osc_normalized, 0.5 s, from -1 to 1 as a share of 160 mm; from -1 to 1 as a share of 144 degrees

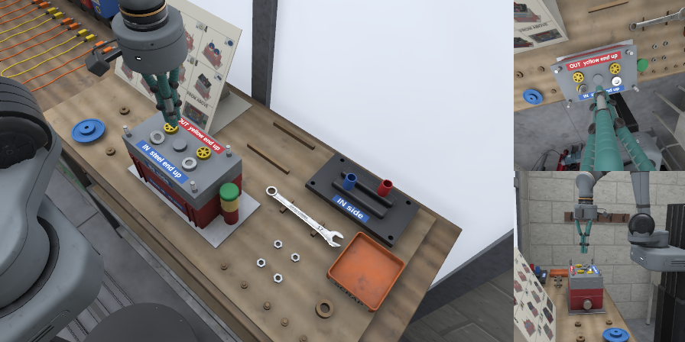R 406 49 1097, 1 0 -100, 48 -88 0, 2. Base. Camera 155 -365 1560, 46 37 -81, 65 -76 2

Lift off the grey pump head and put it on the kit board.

[-0.039, 0.090, -0.056, 0.031, 0.018, -0.088, 0.60, 0.000, 0.000, 0.000]
